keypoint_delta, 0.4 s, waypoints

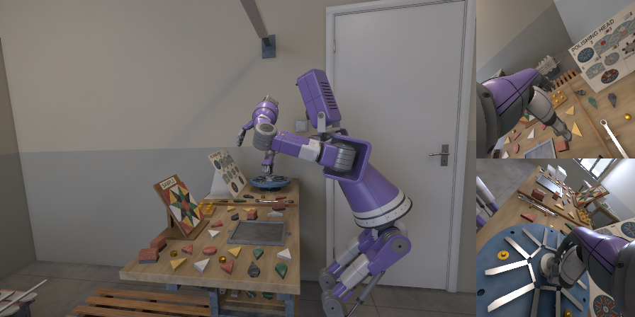R 186 389 1789, 0 100 0, -48 0 -88, 7, tips 17 30 106, 19 60 108, 7 44 74, -10 40 66. L 61 137 1446, 0 100 0, 98 0 -21, 96, tips 15 12 123, 21 -106 124, 4 -106 125, -13 -107 122. Base. Camera 480, -1 15 99, 100 5 0

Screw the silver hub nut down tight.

R503500503505500480492500517t501513495i502487493m500500495r500500495 L500500500501500499501500499 B500500500
